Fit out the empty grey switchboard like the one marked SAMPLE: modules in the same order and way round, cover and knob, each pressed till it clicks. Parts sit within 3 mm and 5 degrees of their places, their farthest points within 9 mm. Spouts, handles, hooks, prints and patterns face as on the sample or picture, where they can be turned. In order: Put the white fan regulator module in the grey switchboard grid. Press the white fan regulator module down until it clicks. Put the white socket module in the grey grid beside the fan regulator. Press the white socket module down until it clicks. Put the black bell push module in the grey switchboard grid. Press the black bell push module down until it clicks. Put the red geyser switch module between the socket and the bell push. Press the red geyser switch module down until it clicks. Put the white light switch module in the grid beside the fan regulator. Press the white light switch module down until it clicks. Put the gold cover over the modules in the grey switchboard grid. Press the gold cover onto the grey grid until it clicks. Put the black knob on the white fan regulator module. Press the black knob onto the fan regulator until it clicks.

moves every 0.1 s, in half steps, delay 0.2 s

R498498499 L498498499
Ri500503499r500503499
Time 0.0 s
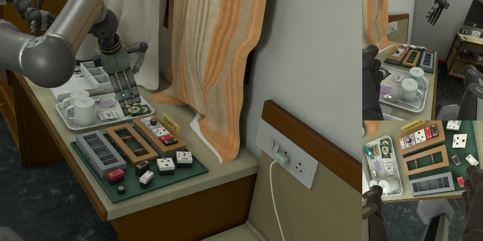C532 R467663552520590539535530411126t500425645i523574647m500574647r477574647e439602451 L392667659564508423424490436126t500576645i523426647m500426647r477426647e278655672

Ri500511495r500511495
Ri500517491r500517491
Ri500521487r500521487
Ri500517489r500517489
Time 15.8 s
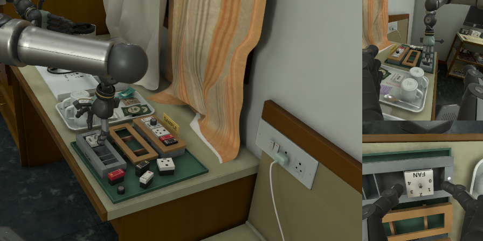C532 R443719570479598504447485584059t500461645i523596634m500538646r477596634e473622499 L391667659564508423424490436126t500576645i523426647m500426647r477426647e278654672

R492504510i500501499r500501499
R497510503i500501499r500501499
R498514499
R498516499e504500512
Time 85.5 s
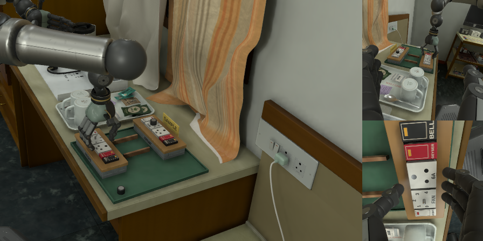C532 R449720561500600500416500446061t500460645i523539647m500538647r477539647e472619496 L392667659564508423424490436126t500576645i523426647m500426647r477426647e278654672

Rt500475497i500540483m500523497r500539485
Rr500525487
Ri500512491r500515489
Ri500506496
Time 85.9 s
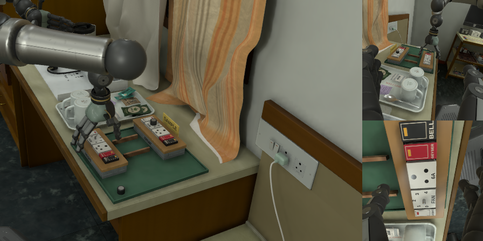C532 R449720561500600500416500446118t500433647i523590638m500569648r477587640e472619496 L392667659564508423424490436126t500576645i523426647m500426647r477426647e278654672

Rt500499499i500504497m500499500
R499498496t500503499m500495500
R500496494t500507500m500492500r500501499
R500496494499498497500t500510500m500490500
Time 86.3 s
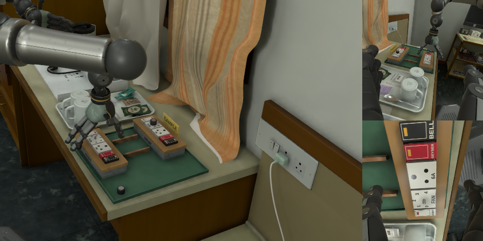C532 R449720561500600500416500446126t500426645i523602629m500573646r477601630e472619496 L391667659564508423424490436126t500576645i523426647m500426647r477426647e278654672

R500496494t500511500m500490500
R503496492499496497500t500509500m500489500
R504494489499496497500t500507500m500489500
R506494481499494496500t500506500m500489500
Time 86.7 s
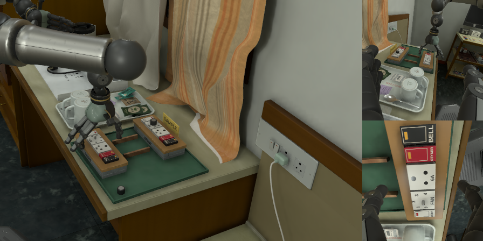C532 R450719559501600500416501445109t500435645i523603629m500562647r477602629e472618496 L391667659564508423424490436126t500576645i523426647m500426647r477426647e278654672

R511494474498492493500t500506499m500489500
R512494470496492492500t500507499m500488500
R512494470496492494500t500508499m500488500
R513496468496490492500t500509500m500488500
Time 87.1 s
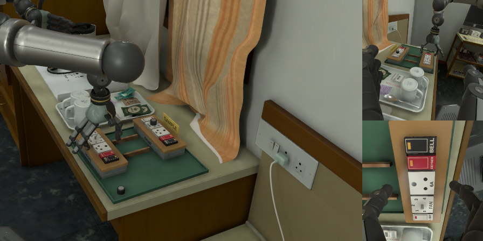C532 R452718556505600499419503441088t500443645i523603629m500549647r477602629e471619492 L392667659564508423424490436126t500576645i523426647m500426647r477426647e278654672

R513498466496488492500t500509500m500488500
R514498463494488492500t500509500m500488500
R515498461492488491500t500509500m500489500
R515500461492488491500t500509500m500495500
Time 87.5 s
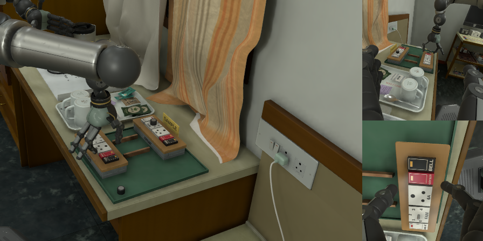C532 R455717549510599496424505435066t500452645i523603629m500535647r477602629e469619487 L392667659564508423424490436126t500576645i523426647m500426647r477426647e278654672

R515500461494488492500t500510500m500496500
R518502459494488494500t500511500
R518506459492488493500t500512500
R517510461492488493500t500502500m500496499
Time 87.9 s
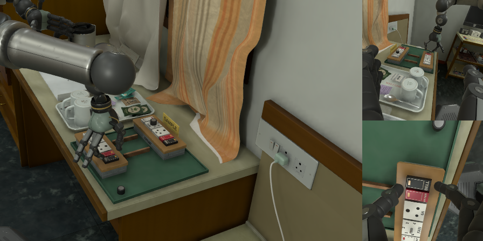C532 R459717541516598493431506428047t500461645i523603629m500526647r477602629e466621481 L392667659564508423424490436126t500576645i523426647m500426647r477426647e278654672

R514510463494488494500t500509498i500497503m500483495r500498502
R514508463494488494500t500502500i500500499m500501500r500501500
R514510463491488495500t500505500m500504501
R513512466493490496500i500501499
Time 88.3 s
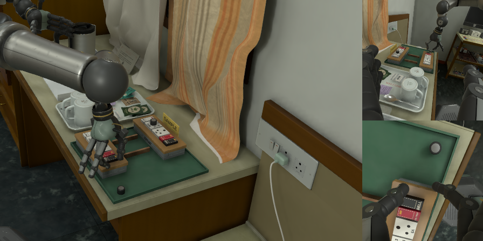C532 R463719532522597489438505421033t500469645i523602629m500520645r477602629e463623474 L392667659564508423424490436126t500576645i523426647m500426647r477426647e278654672

R514514471495492496500i500504496
R514514471493492496500i500504496
R511514472493492496500
R510512476494492498500
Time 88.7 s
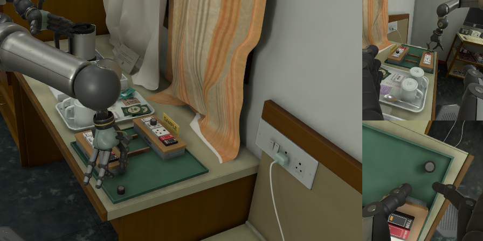C532 R467722524526596486445502417032t500474645i523600631m500523646r477603629e459624469 L392667659564508423424490436126t500576645i523426647m500426647r477426647e278654672

R506508481496494499500
R504506487
R501504492499498497500
R502502494
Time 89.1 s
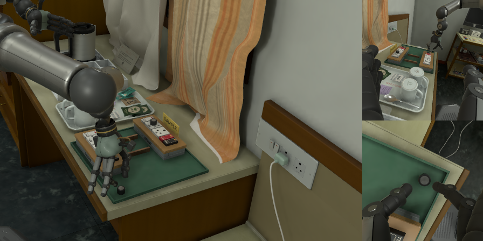C532 R469725519528594483450499414031t500474645i523600632m500523646r477603629e458625467 L392667659564508423424490436126t500576645i523426647m500426647r477426647e278654672

R502502494498498499500
R501502496
hold
hold
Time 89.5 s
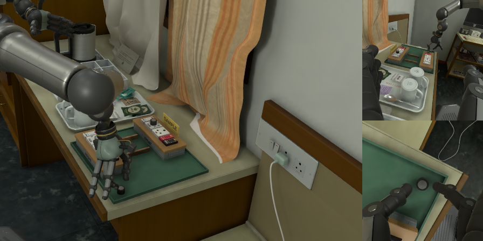C532 R470726518529594482451499413031t500474645i523600632m500523646r477603629e457625466 L392667659564508423424490436126t500576645i523426647m500426647r477426647e278654672

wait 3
R497498501
hold
hold
R498502499
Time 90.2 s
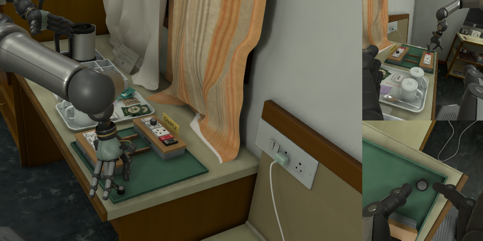C532 R470726518529594482451498413031t500474645i523600632m500523646r477603629e457625466 L392667659564508423424490436126t500576645i523426647m500426647r477426647e278654672

R498506499
R500514500
R498518499
R498520499
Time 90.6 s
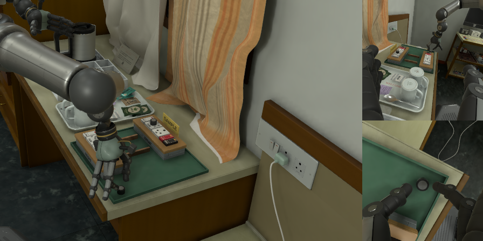C532 R470727518529594482451498413031t500474645i523600632m500523646r477603629e458625467 L392667659564508423424490436126t500576645i523426647m500426647r477426647e278654672

R498516499
R498508499
R498502499
hold
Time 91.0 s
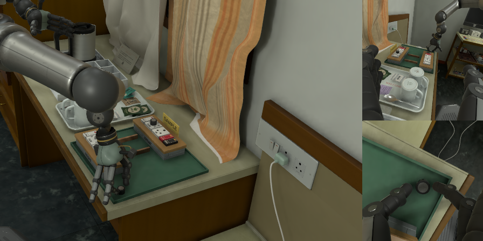C532 R470731518529594482451498413031t500474645i523600632m500523646r477603629e459625469 L392667659564508423424490436126t500576645i523426647m500426647r477426647e278654672

hold
R498500499t500503500i500503497m500497500
R498502499t500505500m500496500
Rm500495500
Rt500505500m500495500
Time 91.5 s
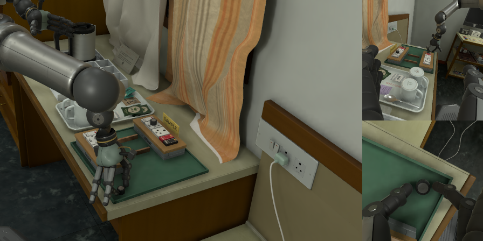C532 R470732518529594482451498413029t500475645i523599632m500522646r477603629e459625469 L392667659564508423424490436126t500576645i523426647m500426647r477426647e278654672

Rt500505500m500495500
Rt500500501m500499500
Rt500511496i500502498m500482493r500498502
Rt500523489i500499501m500466481r500495504
Rt500532482i500496503m500456470r500494505
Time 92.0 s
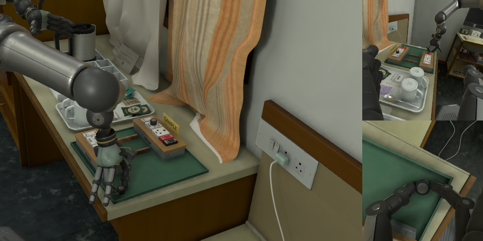C532 R470732518529594482451498413022t500479645i523599632m500519647r477603629e459625469 L392667659564508423424490436126t500576645i523426647m500426647r477426647e278654672

Ri500495504m500458472r500494505
Rt500531483i500494504m500457472r500494505
Ri500493505r500494505
R497498501t500530484r500493505
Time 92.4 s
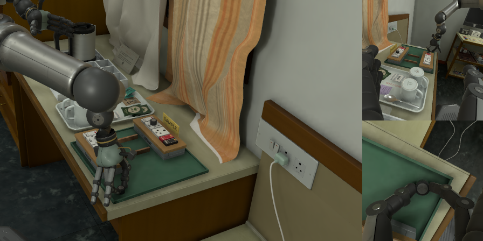C532 R470732518529594482451498413017t500482644i523595635m500516645r477598633e459625469 L392667659564508423424490436126t500576645i523426647m500426647r477426647e278654672

R496494505i500494504
R491486514501500498500
R481468534501500496500i500498501r500496502
R468454553501500496500
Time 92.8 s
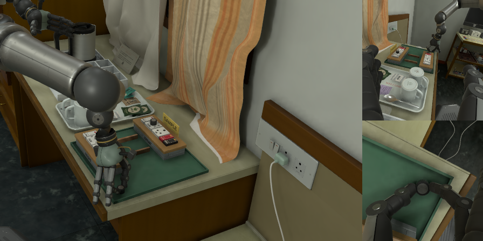C532 R470732518529594482451498413017t500482644i523589640m500516646r477591639e460625470 L392667659564508423424490436126t500576645i523426647m500426647r477426647e278654672

R467456556501500496500i500499500r500496503e547476587
R474464546i500498501r500495503e543460588
R479468537499500497500i500497502r500496502e532456582
R479472533i500496502r500501499e526462582
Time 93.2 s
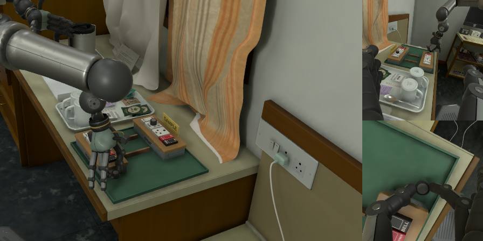C532 R464724529532593484451501413017t500482644i523586642m500516646r477586641e467623482 L392667659564508423424490436126t500576645i523426647m500426647r477426647e278654672

R478472535i500498501r500500499e520458580
R472470552501500498500r500498501e519456603
R460470577i500499500e514458642
R450478595497500501500r500496502e502454665
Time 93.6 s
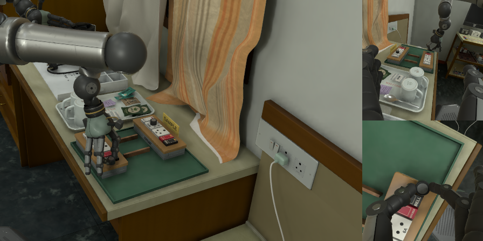C532 R460717537533593483451502413017t500482644i523582644m500516646r477584642e473614499 L392667659564508423424490436126t500576645i523426647m500426647r477426647e278654672

R448490599497500503500e485452661
R451500591498500506500i500497501e468456641
R458508577499500508500e468476603
R469508555500500506500r500498500
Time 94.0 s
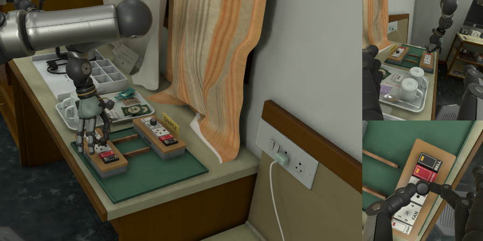C532 R451713556533593483451501413017t500482644i523581644m500516646r477580645e473603533 L392667660564508423424489436126t500576645i523426647m500426647r477426647e278654672

R484508530
R494506511499500502500
hold
R499500497502500501500
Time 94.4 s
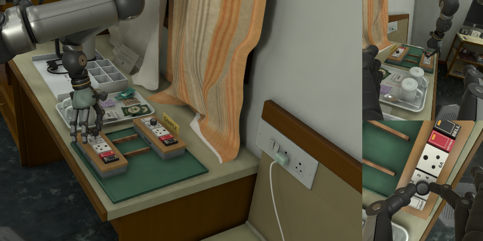C532 R444715569530594482451499413017t500482644i523578645m500516646r477577645e468601549 L391667660564507423424490436126t500576645i523426647m500426647r477426647e278654672

R499498497
hold
R501500498
R503506499
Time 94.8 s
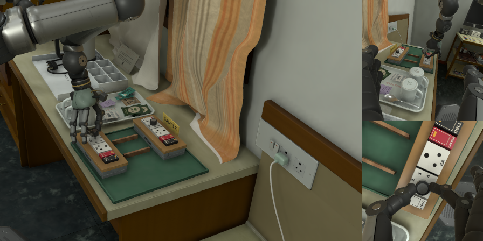C532 R443715570529594482451499413017t500482644i523578645m500516646r477577645e468601549 L391667659564508423424490436126t500576645i523426647m500426647r477426647e278654672

R502508501
R500508500
R499508497
R499508497
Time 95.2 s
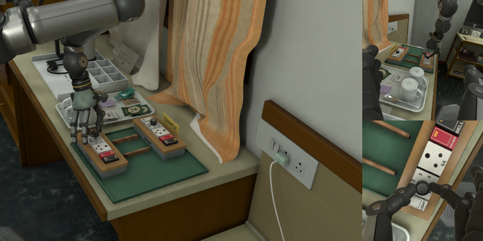C532 R444717570529594482451499413017t500482644i523578645m500516646r477577645e468602549 L391667659564508423424490436126t500576645i523426647m500426647r477426647e278654672

R501508498
R501508498 L499498497
R501506498
hold
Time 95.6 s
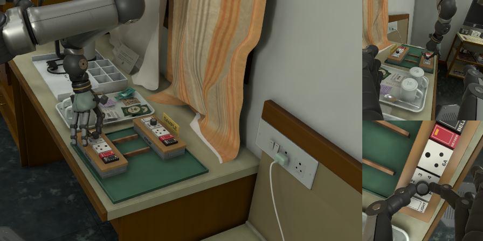C532 R444719570529594482451499413017t500482644i523578645m500516646r477577645e468603550 L391667659564508423424490436126t500576645i523426647m500426647r477426647e278654672

hold
Rt500529485m500458473
R498498499t500515494m500477490
R498496499t500499500m500499500
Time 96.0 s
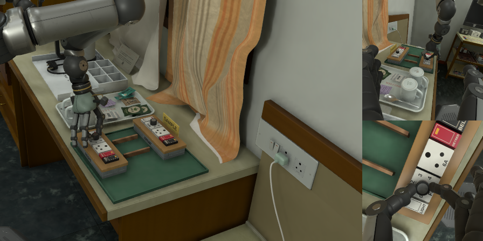C532 R444719570529594482451499413017t500482644i523578645m500516646r477577645e468604550 L391667659564508423424490436126t500576645i523426647m500426647r477426647e278654672

Rm500501500
R501498498t500499500
hold
Rt500498500i500503499m500501500r500503499
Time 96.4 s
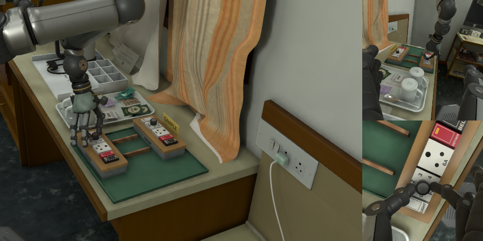C532 R444719570529594482451499413021t500480644i523578645m500519647r477577645e468604550 L391667660564508423424490436126t500576645i523426647m500426647r477426647e278654672

Rt500495500m500503500
R499498497m500504500
R499492497t500497500i500505497r500505497
R499484497i500512492r500513493
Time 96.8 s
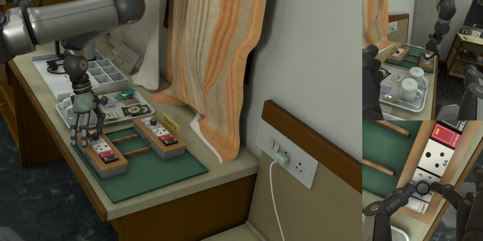C532 R444719570529594482451499413026t500478644i523581644m500521646r477579644e468604550 L391667659564508423424490436126t500576645i523426647m500426647r477426647e278654672

R496478499503500499500t500499500i500514492r500517490
R496476499i500515490r500515490
R499484497i500510492r500511492
hold
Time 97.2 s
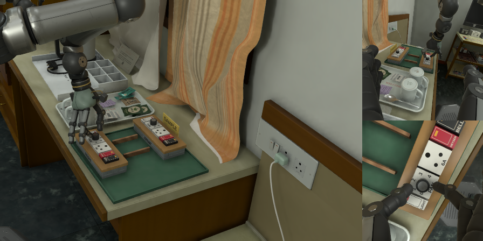C532 R443716570530594483451500413030t500475644i523594636m500523646r477593637e468602549 L391667659564508423424490436126t500576645i523426647m500426647r477426647e278654672

Ri500504496r500504496
Ri500507494
Rr500501499
Ri500504496r500504496
